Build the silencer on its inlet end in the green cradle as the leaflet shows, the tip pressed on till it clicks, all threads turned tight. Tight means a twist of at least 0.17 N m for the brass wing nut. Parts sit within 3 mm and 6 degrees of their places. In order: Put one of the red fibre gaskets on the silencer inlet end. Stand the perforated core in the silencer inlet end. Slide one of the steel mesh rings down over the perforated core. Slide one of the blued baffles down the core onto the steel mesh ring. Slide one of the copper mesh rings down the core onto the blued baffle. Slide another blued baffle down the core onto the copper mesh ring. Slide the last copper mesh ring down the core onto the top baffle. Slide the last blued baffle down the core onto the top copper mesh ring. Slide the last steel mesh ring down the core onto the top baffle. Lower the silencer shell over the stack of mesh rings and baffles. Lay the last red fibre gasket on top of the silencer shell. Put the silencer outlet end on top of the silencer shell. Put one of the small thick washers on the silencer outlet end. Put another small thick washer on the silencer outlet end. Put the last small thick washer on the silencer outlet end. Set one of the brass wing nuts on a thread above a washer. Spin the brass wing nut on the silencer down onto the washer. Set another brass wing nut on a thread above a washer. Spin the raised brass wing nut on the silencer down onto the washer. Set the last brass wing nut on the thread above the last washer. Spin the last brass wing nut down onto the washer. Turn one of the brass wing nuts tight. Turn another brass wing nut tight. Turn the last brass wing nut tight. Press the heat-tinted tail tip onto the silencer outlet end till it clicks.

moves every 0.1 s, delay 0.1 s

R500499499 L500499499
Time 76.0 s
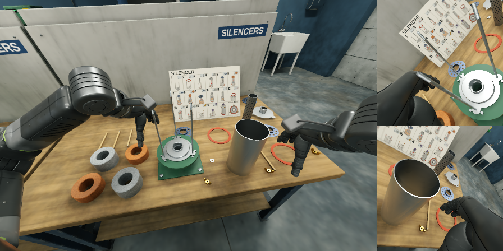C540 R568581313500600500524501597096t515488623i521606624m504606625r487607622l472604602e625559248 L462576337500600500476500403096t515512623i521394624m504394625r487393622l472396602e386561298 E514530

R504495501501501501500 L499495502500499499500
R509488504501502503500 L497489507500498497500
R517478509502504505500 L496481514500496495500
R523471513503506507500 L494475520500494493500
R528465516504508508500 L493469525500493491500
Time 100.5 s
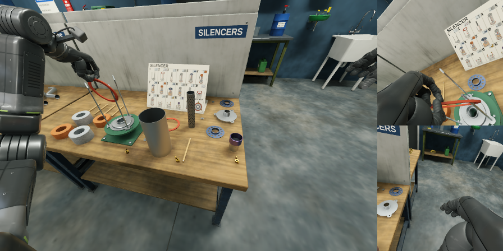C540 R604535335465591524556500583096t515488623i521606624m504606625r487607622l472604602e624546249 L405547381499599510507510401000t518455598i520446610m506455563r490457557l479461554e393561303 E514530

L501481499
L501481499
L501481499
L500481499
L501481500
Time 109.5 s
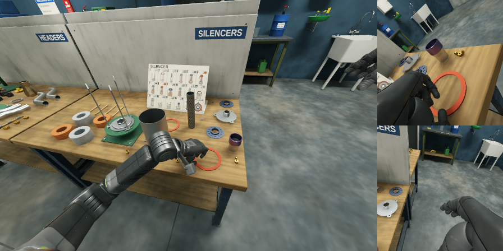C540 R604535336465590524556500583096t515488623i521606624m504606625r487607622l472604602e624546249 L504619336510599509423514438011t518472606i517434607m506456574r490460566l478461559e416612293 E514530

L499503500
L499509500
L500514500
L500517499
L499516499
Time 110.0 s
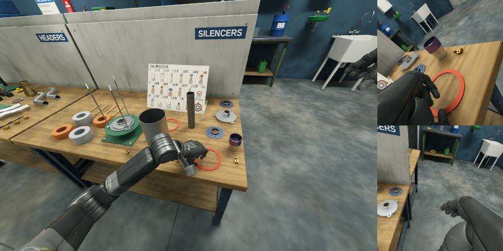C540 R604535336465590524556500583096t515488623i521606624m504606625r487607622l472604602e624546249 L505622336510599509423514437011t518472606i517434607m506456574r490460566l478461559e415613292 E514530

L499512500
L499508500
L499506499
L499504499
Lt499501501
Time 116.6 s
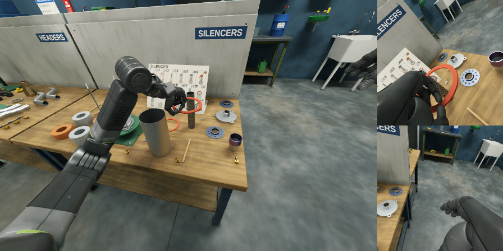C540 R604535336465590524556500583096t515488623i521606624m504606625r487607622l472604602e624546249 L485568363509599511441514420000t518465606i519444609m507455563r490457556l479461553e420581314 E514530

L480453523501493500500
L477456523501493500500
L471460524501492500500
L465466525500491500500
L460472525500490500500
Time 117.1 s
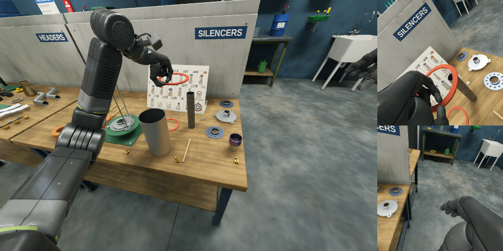C540 R604535336465590524556500583096t515488623i521606624m504606625r487607622l472604602e624546249 L474548375507599512451514414000t518465606i519444609m507455563r490457556l479461553e421566317 E514530

L456479525501489500500
L453486524501489500500
L450492523501489500500
L450496521501489501500
L449498521501489501500
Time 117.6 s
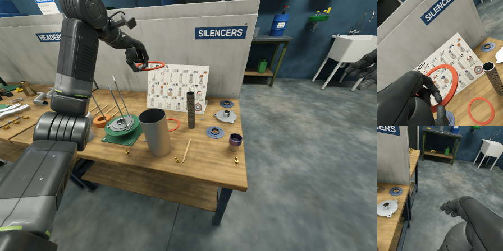C540 R604535336465590524556500583096t515488623i521606624m504606625r487607622l472604602e624546249 L450540388505599513469514406000t518465606i519444609m507455563r490457556l479461553e416556316 E514530

L450499521500489500500
L449499520501489500500
L449500515501488500500
L449503507501488501500
L454507491501488501500
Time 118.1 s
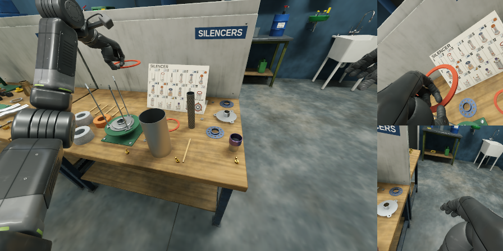C540 R604535336465590524556500583096t515488623i521606624m504606625r487607622l472604602e624546249 L421541398502599514490514401000t518465606i519444609m507455563r490457556l479461553e409551313 E514530

L460510474500489500500
L469511465500491500500e465523480
L477510465500493500500e468520478
L485509471500495500500
L491505478500496500500
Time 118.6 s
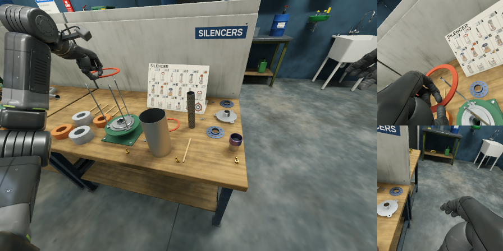C540 R604535336465591524555500583096t515488623i521606624m504606625r487607622l472604602e624546249 L406546385499599515505515401000t518465606i519444609m507455563r490457556l479461553e396559306 E514530

L496503488
hold
hold
hold
hold
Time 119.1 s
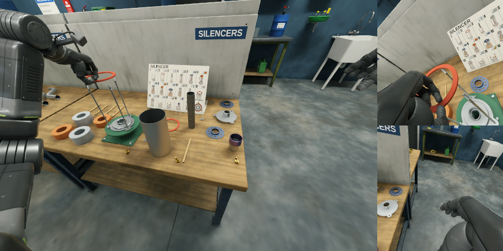C540 R604535336465591524556500583096t515488623i521606624m504606625r487607622l472604602e624546249 L404548381499599514507514401000t518465606i519444609m507455563r490457556l479461553e391562302 E514530

hold
hold
L502499498
hold
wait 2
L500498500498500500500
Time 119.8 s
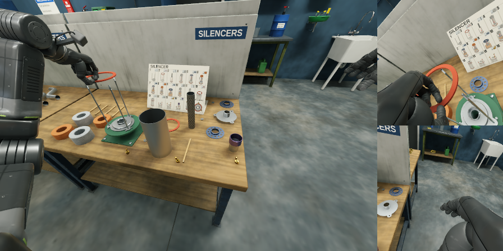C540 R604535336465591524556500583096t515488623i521606624m504606625r487607622l472604602e624546249 L405548381499599514507514401000t518465606i519444609m507455563r490457556l479461553e391562302 E514530

L501499500496500499500
L501501500496500499500
L501505500497500500500
L500509500498500500500
L500512499
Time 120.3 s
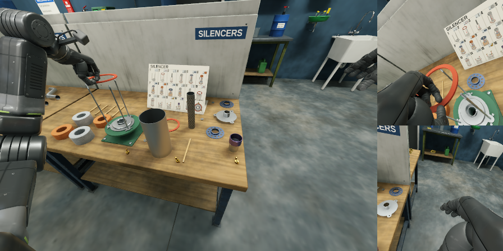C540 R604535336465591524556500583096t515488623i521606624m504606625r487607622l472604602e624546249 L405549381499600509507509401000t518465606i519444609m507455563r490457556l479461553e393561303 E514530

L499515498
L500518498
L500525499
L500533499
L500537499
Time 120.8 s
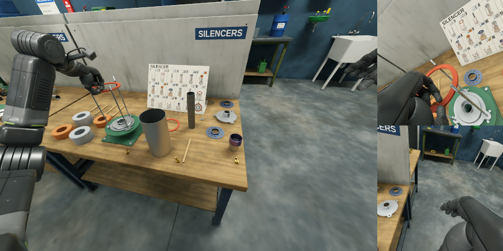C540 R604535336465591524556500583096t515488623i521606624m504606625r487607622l472604602e624546249 L405563381499600508507508401000t518465606i519444609m507455563r490457556l479461553e389570299 E514530

L501538499
L500539498
L500538498
L500539499
L500538499
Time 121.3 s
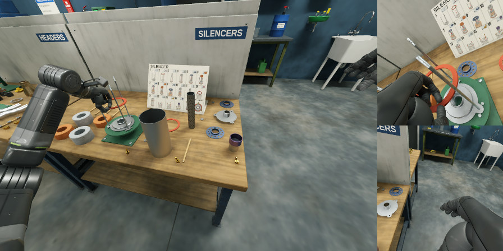C540 R604535336465591524556500583096t515488623i521606624m504606625r487607622l472604602e624546249 L405583381500600508507508401000t518465606i519444609m507455563r490457556l479461553e384580291 E514530

L500539499
L500537499
L500533499e495509489
L501526498
L501517498
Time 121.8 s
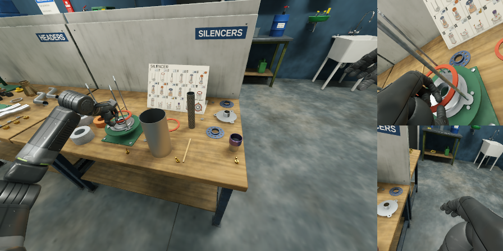C540 R604535336465591524556500583096t515488623i521606624m504606625r487607622l472604602e624546249 L405601381500600508507508401000t518465606i519444609m507455563r490457556l479461553e382585285 E514530

L500511499
L500509499
L500510499
L501509499
L500508499
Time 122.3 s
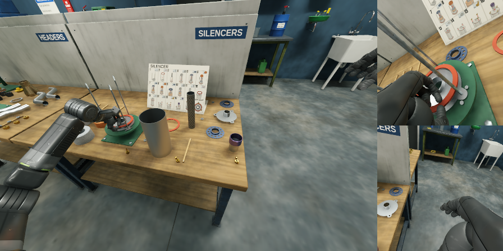C540 R604535336465591524556500583096t515488623i521606624m504606625r487607622l472604602e624546249 L405607381500600508507508401000t518465606i519444609m507455563r490457556l479461553e381587283 E514530

L500505499
hold
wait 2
Lt500495498i501506497l500501501
Lt500501500i500501500l500500501
Li500499500l500499500
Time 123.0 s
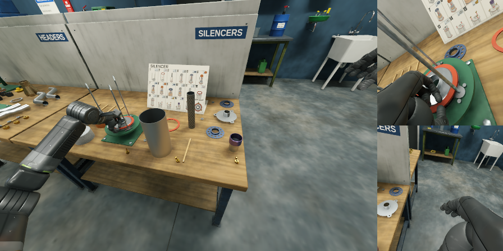C540 R604535336465591524556500583096t515488623i521606624m504606625r487607622l472604602e624546249 L405610381500600508507508401000t518465606i519444609m507455563r490457556l479461553e381588282 E514530

Lt500502500i500498500l500499500
Lt500503500i500497500
Lt500504500i499493499m500501505r500502504l500500502
Lt500502500m500501506r500501504l500500503
Li499493500l501500502
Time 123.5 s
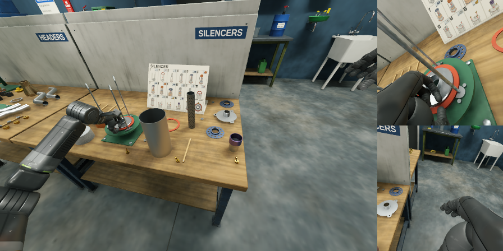C540 R604535336465591524556500583096t515488623i521606624m504606625r487607622l472604602e624546249 L405610381500600508507508401005t518468606i519442608m507456564r490458557l478460553e381588282 E514530

Li499494501r500500502l501500501
Li499495501l501500501
hold
Li499496502r500501501l500501501
Li499496502
hold
R499499500500500501500 Li499496502
R496498501501500503500
R492498502502501506500e501500498
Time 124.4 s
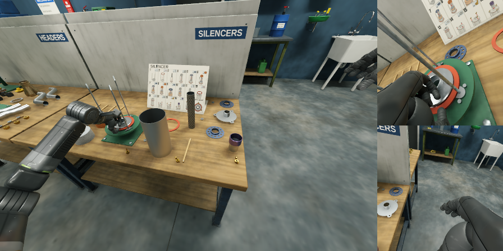C540 R604535336464590524556501583096t515488623i521606624m504606625r487607622l472604602e624546250 L405609381500600509507509401008t518469606i518437608m507456569r490459561l478461557e381588283 E514530

R488497503503502509500e502499496 Li500497502
R486496504503502512500e502499496
R482495505503502516500e501500498
R478494506503503520500e502500495 Li500498501
R474493506503504524500e503500493
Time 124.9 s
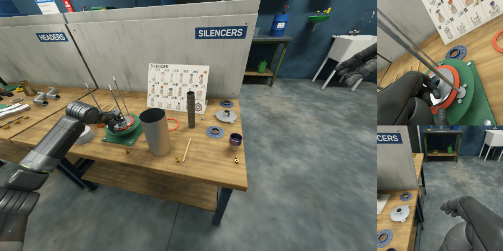C540 R598533339449581529557507582096t515488623i521606624m504606625r487607622l472604602e624546248 L405609381500600509507509401008t518469606i518436609m507456569r490459561l478461557e381588283 E514530

R473492505502505527500e503500494 Li500499501
R473489505501505532500e503502495
R473487504499506535500e503499494
R474485503496506539500e503499493 Li500500501
R476483501493507543500e504500491 Li501500500
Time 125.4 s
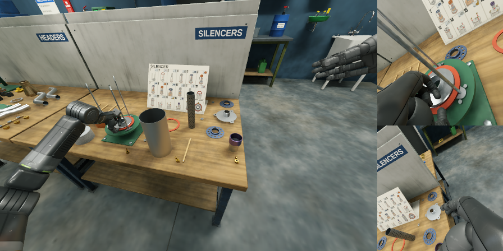C540 R581527343416540537552539576096t515488623i521606624m504606625r487607622l472604602e626546244 L405609381500600509508509401008t518469606i518436609m507456569r490459561l478461557e381588282 E514530

R480482501490508546500e504502491 Li500500499
R485481502488508549500e504502491
R491480503485508552500e504501490
R498483503481508554500e504499489
R506486505479508556500e504500489 Li500500501
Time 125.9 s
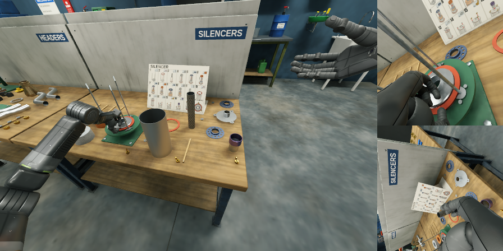C540 R573515345418471550506582557096t515488623i521606624m504606625r487607622l472604602e628546239 L405609381500600509507509401008t518469606i518436608m507456569r490459561l478461557e381588283 E514530

R512489506477508557500e504502489
R519495508475507558500e504503489 Li500501500
R524500509474507559500e503501491
R528507510474507559500e503503491
R532513509474507560500e503502490
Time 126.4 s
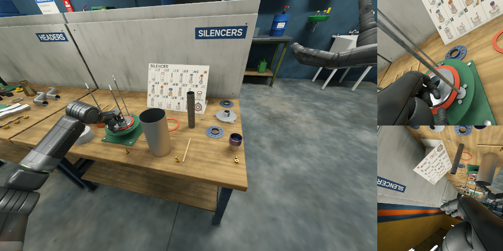C540 R584511350480442579427563527096t515488623i521606624m504606625r487607622l472604602e630547234 L405609381500600509507509401008t518469606i518436608m507456569r490459561l478461557e381588282 E514530

R533520508476507558500
R535525506477508557500 Li501501500
R534530505478509556500
R532533503480509554500
R530536500482510551500
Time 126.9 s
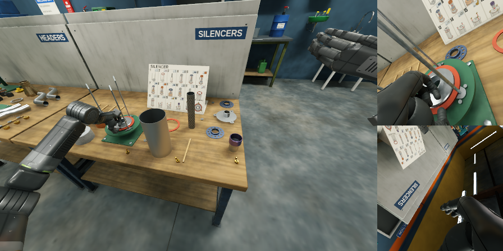C540 R604526355534491594407478531096t515488623i521606624m504606625r487607622l472604602e631548229 L405609381500600509508509401007t518469606i519437608m507456569r490459561l478461557e381588283 E514530

R527537498484511547500e502500491
R525537496485512544500e501497493
R522534494488512540500e501499494 Li499500501
R519533492489511536500e501501494
R516530492491511531500e501502495
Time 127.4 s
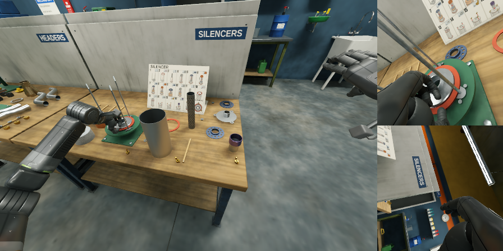C540 R618548353537545581456431558096t515488623i521606624m504606625r487607622l472604602e632549224 L405609381500600509507509401007t518469606i518438608m507456569r490459561l478461557e381588283 E514530

R513526492493510526500e501501495
R510522493494509521500
R507516494495507517500 Li500499500
R504512495496505512500
R502507496498503507500
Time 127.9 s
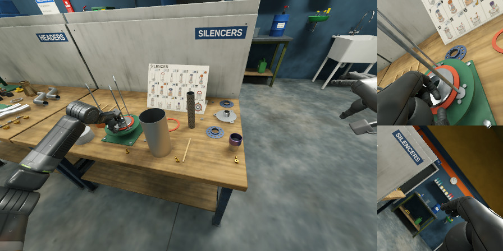C540 R623560349526566571494428569096t515488623i521606624m504606625r487607622l472604602e632549223 L405609381500600509507509401007t518469606i518438608m507456569r490459561l478461557e381588283 E514530

hold
R500499499500501500500 Li500498501
hold
hold
L500492499499500500500i500498501
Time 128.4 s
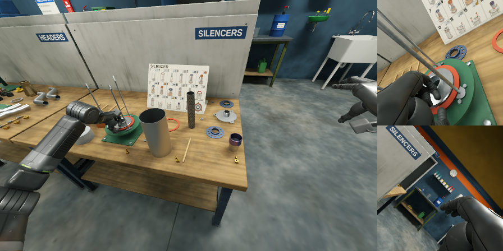C540 R624562349524568569501429570096t515488623i521606624m504606625r487607622l472604602e632550222 L405609381500600509507509401007t518469606i518438608m507456569r490459561l478461557e381588283 E514530

L499483497
L498477485499500500500i500499500m500500502r500500501
L497477470i500501499m500500503r500500502l501500501
L496479462m500500504l501500502
L496481462r500500502
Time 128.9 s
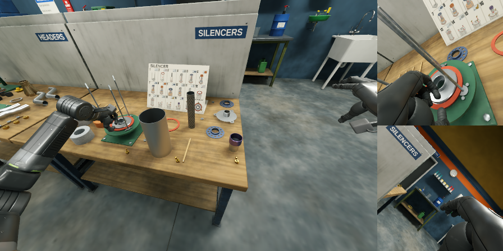C540 R623562348524568569501429570096t515488623i521606624m504606625r487607622l472604602e633550222 L404600373499600508508508401008t518469606i518437608m507456571r490459563l479461557e375582276 E514530

L497485468m499500502r500500502
L498489477r500500502l500499501
L500494488m500500501
hold
hold
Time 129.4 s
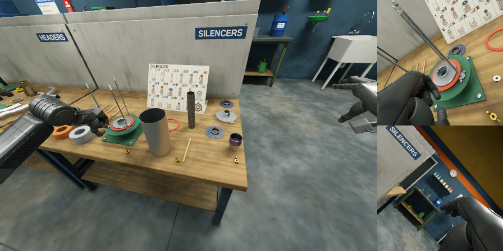C540 R624562349524568569501429570096t515488623i521606624m504606625r487607622l472604602e633550222 L403595362499600508507508401007t518469606i518437608m506456574r490459565l479461559e369575269 E514530

hold
hold
Lt500500502i499499502m500500501
Lt500507510i499491511m499499512
Lt501519517i499476517m498491532
Lt500532515i502465513m497457546
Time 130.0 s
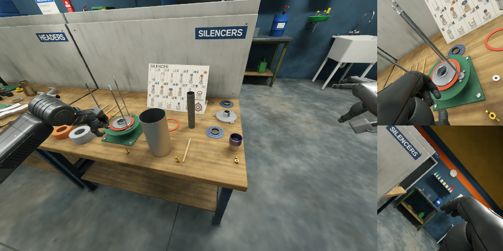C540 R624562349524568569501429570096t515488623i521606624m504606625r487607622l472604602e633550222 L403595362500600507507507401015t518473613i517430616m506457582r490459565l479461560e369575269 E514530

Lt500534507i504472505m500443537
Lt498523500i506486499m502456516
Lt497511498i505494499m503475502
Li503496499m501489499
hold
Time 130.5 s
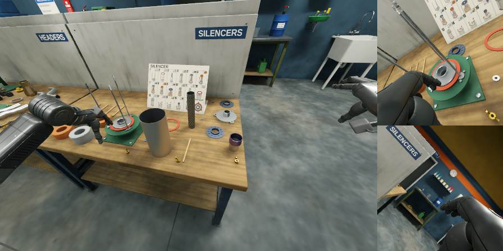C540 R624562349524568569501429570096t515488623i521606624m504606625r487607622l472604602e633550222 L403595362500600507507507401096t515512623i523396625m506395626r490459565l479461560e369575269 E514530

hold
hold
L500490498t500491501i500505501m500506500
L500480497t500489501i500511501m500511500
L504469493500501500500t500487501i500512501m500512500
L510464487500502500500t500488500i500511500m500512500
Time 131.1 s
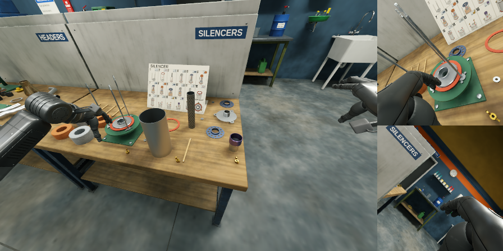C540 R624562349525568569501429570096t515488623i521606624m504606625r487607622l472604602e633550222 L403590361500600507507507401085t515502624i523403626m506402625r490459566l479461560e369573270 E514530

L516459480499503500500t500489500i500511500m500512500
L520457476499504500500t500495500i500504500m500505500
L525458478499505500500t500497500i500504500m500505500
L531461484499505500500t500497500i500501500m500501500
L538468496499505500500t500491500i500504500m500504500r500500499l500500499e525500543
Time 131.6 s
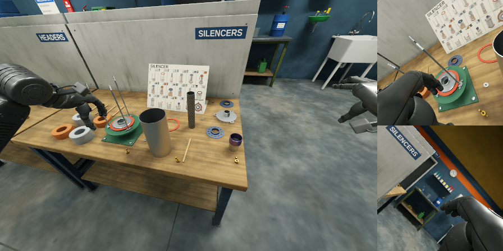C540 R624562349525568569501429570096t515488623i521606624m504606625r487607622l472604602e633550222 L413569351500600507501507400062t515491624i523414626m506414625r490459566l479461560e372569279 E514530

L544476508499506500500t500501500i500499500m500501500r500500501l500501500e528492544
L547485519499506500500t500494500i500504500m500505500r500501500l500500499e529488541
L546492526499505500500t500503500i500501500m501500500r500500501l500500501e528487536
L545497529499505500500e532492534
L544498530500505500500t500504500m500498500e535496532
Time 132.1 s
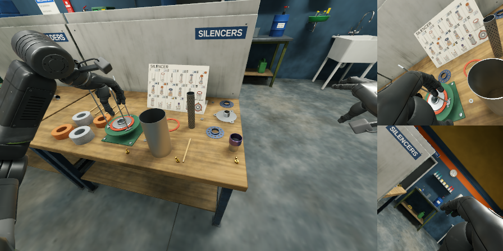C540 R624562349525568569501429570096t515488623i521606624m504606625r487607622l472604602e632550222 L434561357500600504492504400053t515486625i523418626m506418625r490460566l478461559e384565296 E514530

L544499530500505499500
L544499530500505499500
L544499530500505500500
L544499530501504500500
L544499530501504500500
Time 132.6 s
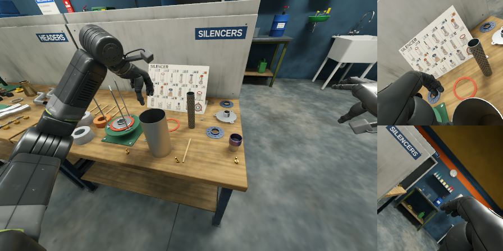C540 R624562348525568569501429570096t515488623i521606624m504606625r487607622l472604602e632550222 L459561375500600502482502402058t515489625i523417626m506416625r490459566l478461560e409562313 E514530

L544499530500505500500
L543499529500505500500
L543499530500504499500
L544499530500504499500
L543499530501505499500
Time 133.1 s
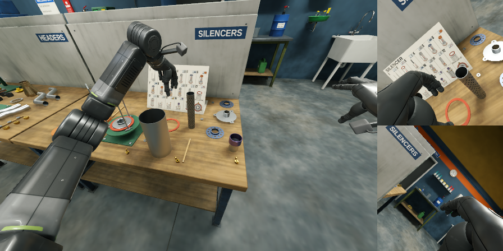C540 R623562348524568569501429570096t515488623i521606624m504606625r487607622l472604602e632550222 L480561389500600501475501403058t515489625i523417626m506416625r490459566l478461560e428557319 E514530

L538501527501505500500
L531504523500504500500
L518509514500504499500
L506514505501505499500
L498511501
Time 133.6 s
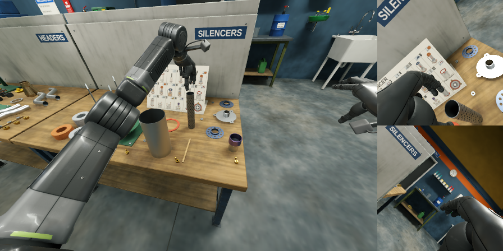C540 R623563348524568569501429570096t515488623i521606624m504606625r487607622l472604602e632550222 L499563401500600500466500406058t515489625i523417626m506416625r490459566l478461560e450549320 E514530

L497505500
hold
hold
hold
hold
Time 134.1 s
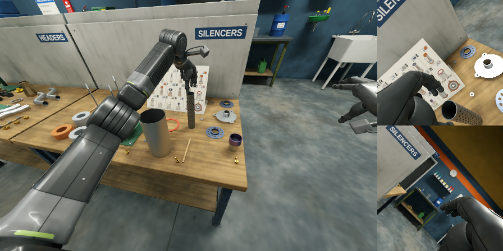C540 R623562348524568569501429570096t515488623i521606624m504606625r487607622l472604602e632550222 L499566402500600501464501407058t515489625i523417626m506416625r490459566l478461560e449550320 E514530

hold
L497499499
L496499499
L497499499
hold
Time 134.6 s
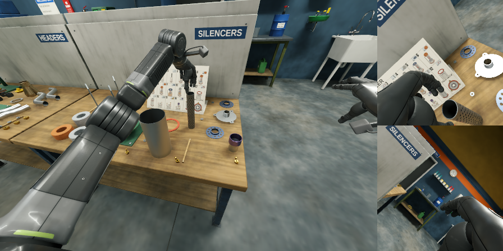C540 R623562348524568569501429570096t515488623i521606624m504606625r487607622l472604602e632550222 L498566402500600501464501407058t515489625i523417626m506416625r490459566l478461560e449550320 E514530

hold
L500506500499500500500
L500514500
L500521500
L498523500
L498520499500500500500
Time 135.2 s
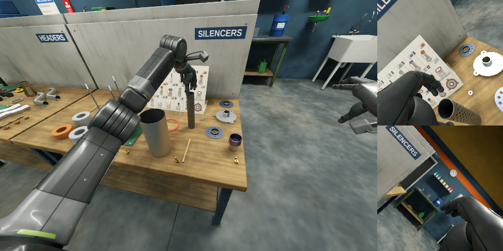C540 R623562348524568569501429570096t515488623i521606624m504606625r487607622l472604602e632550222 L499571402500600500464500407058t515489625i523417626m506416625r490459566l478461560e448553321 E514530

L499516498
L500509498
L499503499
hold
hold
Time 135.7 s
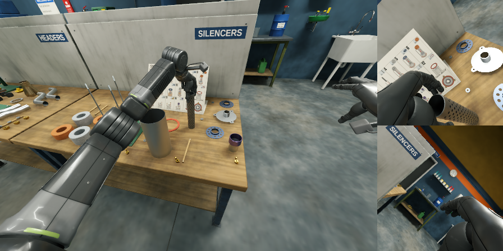C540 R623562348524568569501429570096t515488623i521606624m504606625r487607622l472604602e632550222 L499578402500600499464499407058t515489625i523417626m506416625r490459566l478461560e447559321 E514530

Lt500495500i500505500m500505500
hold
Lt500495500i500505500m500505500
Lt500496500i500505500m500505500
Lt500496500i500506500m500505500
Lt500496500i500506500m500505500
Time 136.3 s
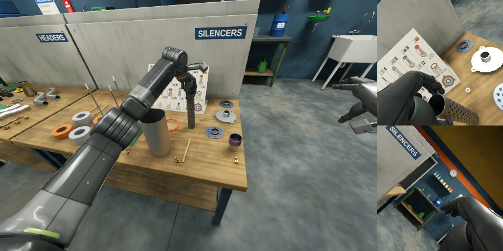C540 R623562348524568569501429570096t515488623i521606624m504606625r487607622l472604602e632550222 L499578402500600499464499407046t515484625i523423626m506423625r490459566l478461560e447559321 E514530

Lt500496500i500506500m500505500
Lt500495500i500506500m500505500
Lt500500499i500506500m500505500
Li500501500m500505500
Lm500506500
